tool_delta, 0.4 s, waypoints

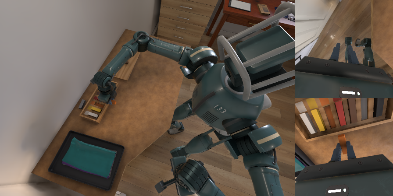R -179 732 376, 1 100 0, 32 -1 95, 17. L 140 627 -3, 0 100 0, -16 0 99, 24. Base. Camera 808, 4 88 48, 100 -5 0

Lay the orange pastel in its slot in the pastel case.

R562476499500500501498 L500500500 B500500500
